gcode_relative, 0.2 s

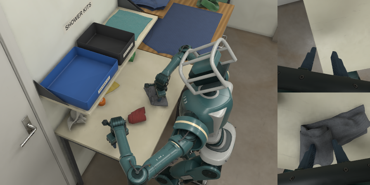R 343 -166 813, 12 -14 -98, 60 -78 18, 42. L 397 289 888, 6 -4 -100, -43 -90 0, 38. Base. Camera -55 982 2255, 28 -59 -76, -91 -41 -1

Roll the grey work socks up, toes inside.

T1 G91 G1 X2.0 Y-2.5 Z9.2 A4.5 B3.6 C0.2 S41.8
